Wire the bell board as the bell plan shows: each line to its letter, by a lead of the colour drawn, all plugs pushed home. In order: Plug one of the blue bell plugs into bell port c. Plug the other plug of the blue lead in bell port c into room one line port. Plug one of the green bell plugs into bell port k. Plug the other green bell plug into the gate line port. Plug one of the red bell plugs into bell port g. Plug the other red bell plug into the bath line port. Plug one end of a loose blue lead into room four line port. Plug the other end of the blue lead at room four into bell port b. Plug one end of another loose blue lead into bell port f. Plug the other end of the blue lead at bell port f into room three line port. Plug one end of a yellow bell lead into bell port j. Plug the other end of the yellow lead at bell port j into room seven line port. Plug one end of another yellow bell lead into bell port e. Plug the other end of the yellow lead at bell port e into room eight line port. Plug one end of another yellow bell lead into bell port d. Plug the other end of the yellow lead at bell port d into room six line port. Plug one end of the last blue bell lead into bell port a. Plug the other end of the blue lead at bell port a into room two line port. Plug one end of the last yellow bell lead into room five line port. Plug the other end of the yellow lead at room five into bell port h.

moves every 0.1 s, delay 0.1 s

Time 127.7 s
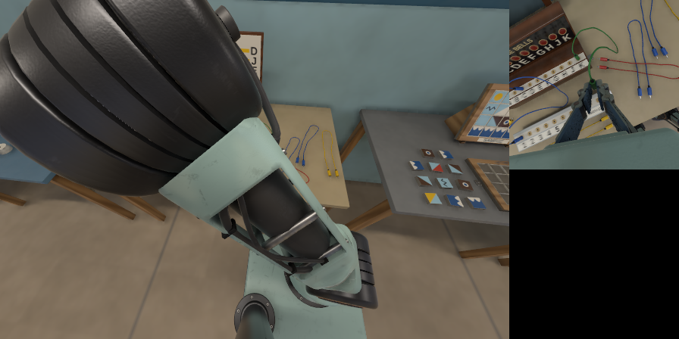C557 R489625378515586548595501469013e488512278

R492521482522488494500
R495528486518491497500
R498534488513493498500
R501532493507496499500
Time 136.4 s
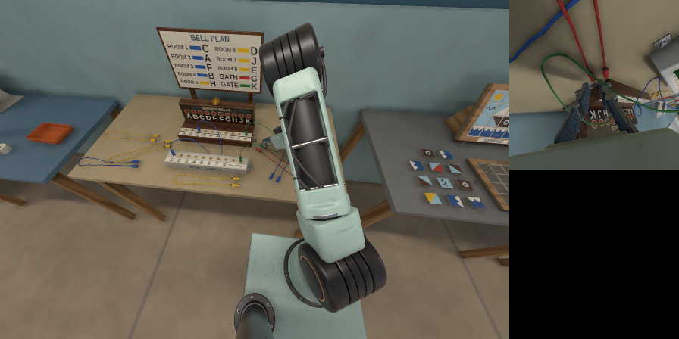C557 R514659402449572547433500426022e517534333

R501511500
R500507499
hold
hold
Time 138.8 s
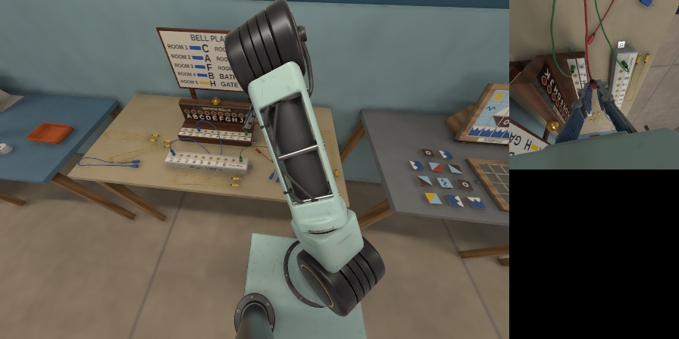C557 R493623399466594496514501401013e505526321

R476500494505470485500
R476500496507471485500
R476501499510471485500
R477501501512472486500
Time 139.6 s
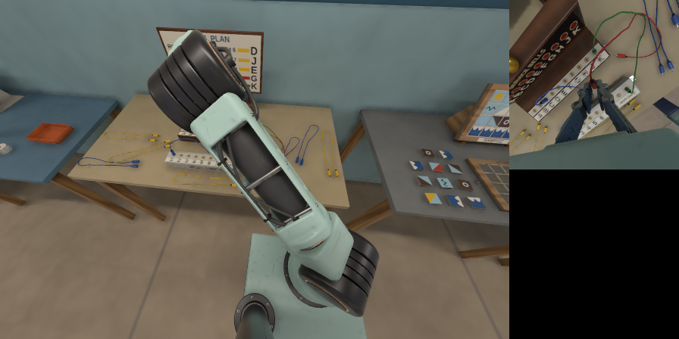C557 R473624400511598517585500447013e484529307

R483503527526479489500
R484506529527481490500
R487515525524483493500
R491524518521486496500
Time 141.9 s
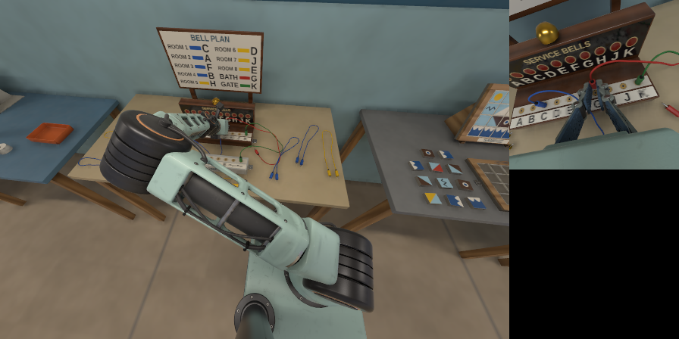C557 R464644415509569572599500488013e464545294

R496505493
R496505495502500499500
R498503499
R500503501500500500500
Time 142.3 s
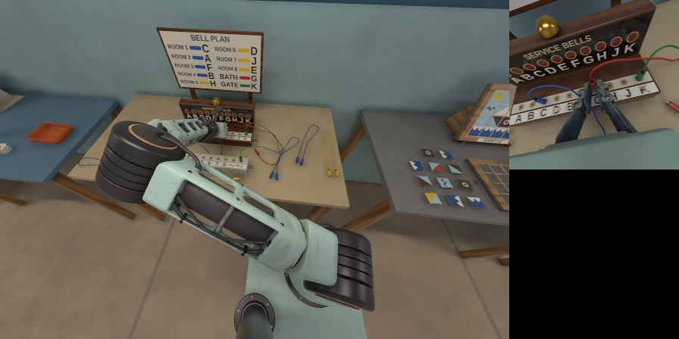C557 R463646413509568573599500488013e462547291

R500503501
R500504501
R500504501
R500504501
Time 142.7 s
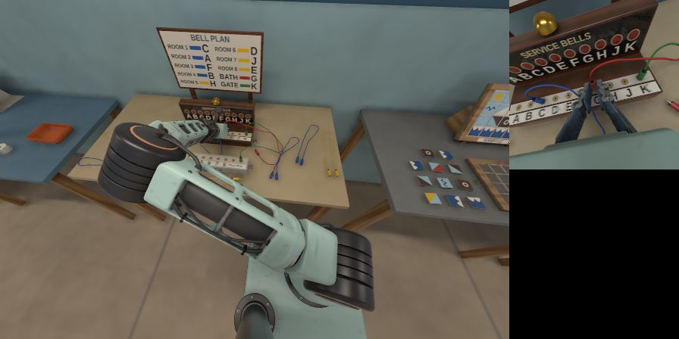C557 R463648414509568573599500488013e461548292

R500504500
R500504500
hold
hold
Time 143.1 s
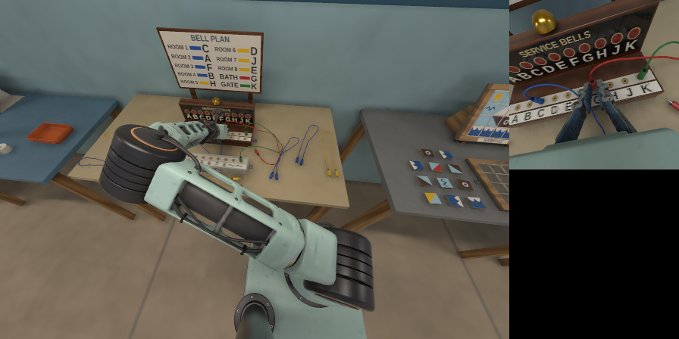C556 R463648414509568573599500488013e461549292

R500506499
R500509499
R500512499
R500512499
R500512499
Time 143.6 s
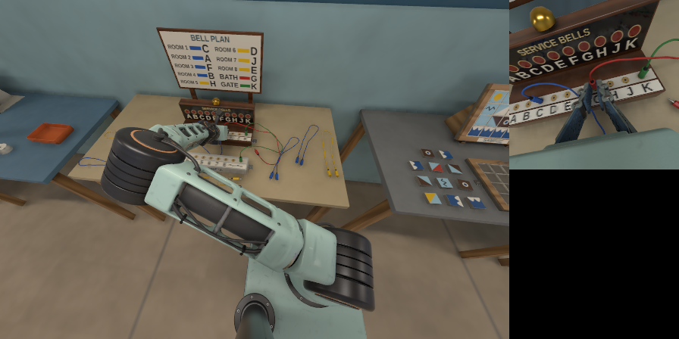C556 R463650414509567574599500488013e460551292

hold
R500505499
R500503499
hold
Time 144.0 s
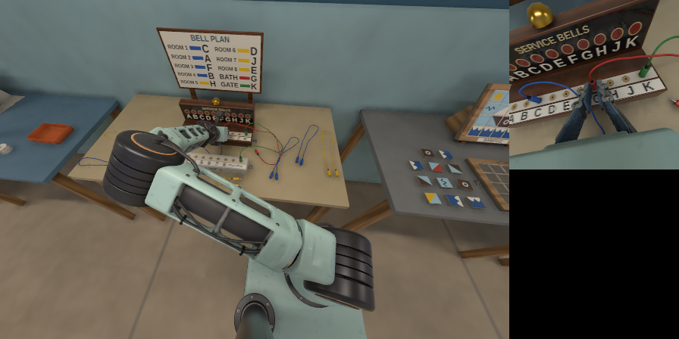C556 R463651414509567574599500488013e459552292

hold
R500503499499500500510
hold
hold
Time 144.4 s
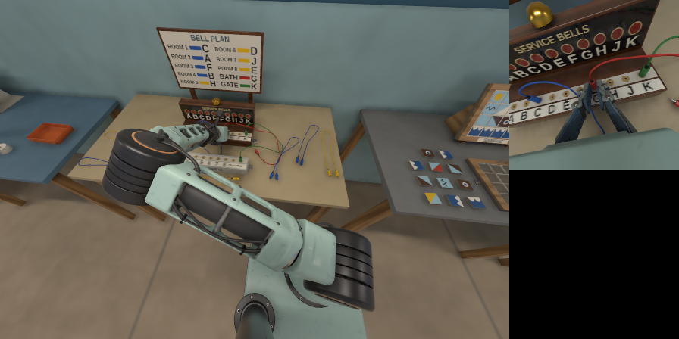C556 R463651414509567573599500488016e460551292

hold
R500498495
R499491488
R497479480499500500500
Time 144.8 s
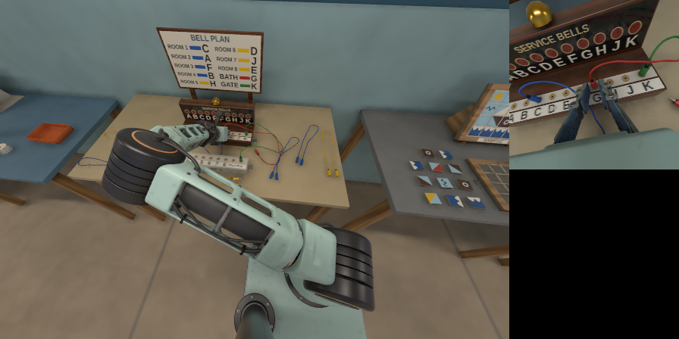C557 R463651413509568573599500488023e460551291

R497471474498501500500
R498463470495504501500e508469470
R501456467488509501500e515464475
R507460462482514503500
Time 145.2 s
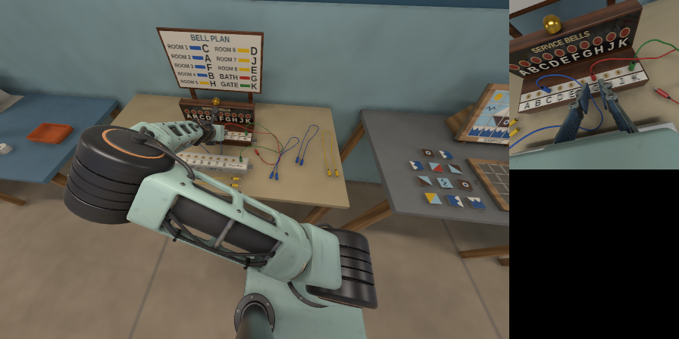C557 R462639402510570570599501486023e462540281

R516475455477518506500
R522488453475521508500
R524492456475523510500e525477513
R523494463477524511500
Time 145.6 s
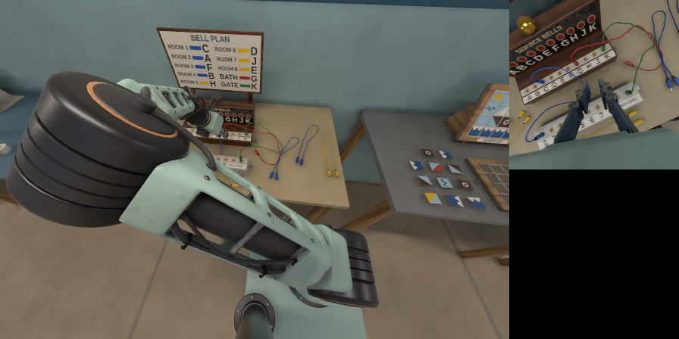C557 R468627384516589542592501462023e474524278

R522496471480526513500
R522498480483527513500
R523498486485528514500e519493524
R521498494487529514500e518496523
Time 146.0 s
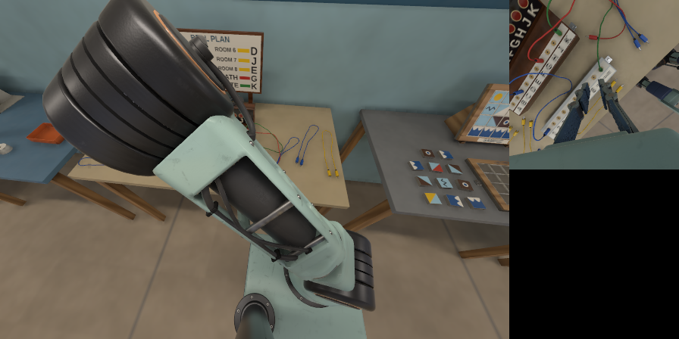C557 R478625370508599509571501430023e483517286

R520499501490530514500e518497523
R520500507493531514500e517498521
R520501511495531513500e516499519
R519501516497531512500e514499517
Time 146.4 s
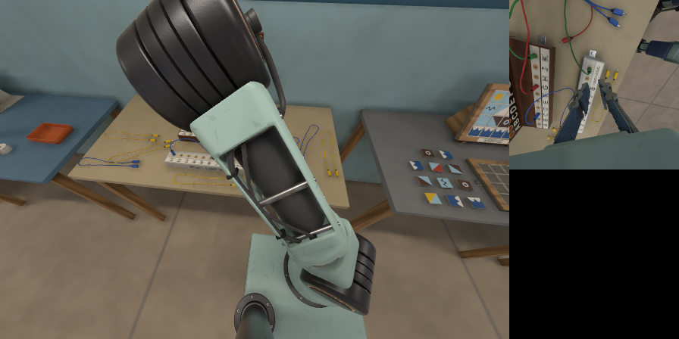C557 R487625370486599496533501406023e491515295

R518501520499532511500e513499515
R518501522501531510500e512499511
R518502522502531510500e511498507
R518502522503532510500e510497504
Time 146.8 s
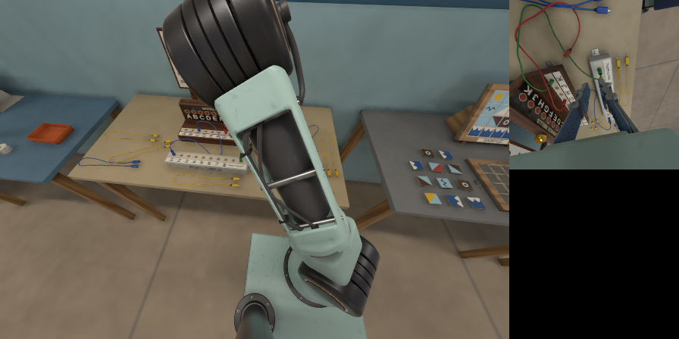C557 R495625378469595504486500401023e497515302

R518502521505532509500e509496500
R515507519506531509500e506496499
R513516516506529508500e502500502
R510527513506526506500e497506507
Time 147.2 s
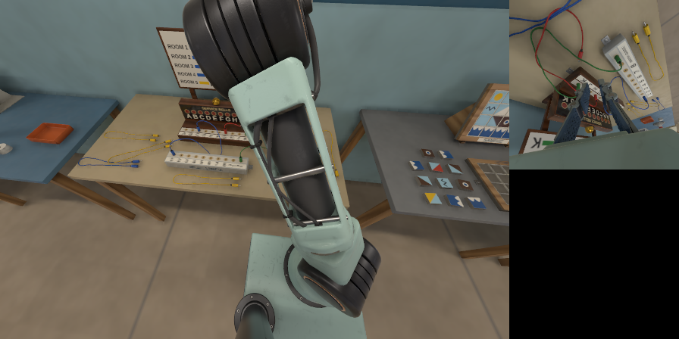C557 R502627388462588527442500419023e501514303

R506537507505521504500e491513512
R503538502504515502500e487517515
R502534499503510501500
R501522499502506500500
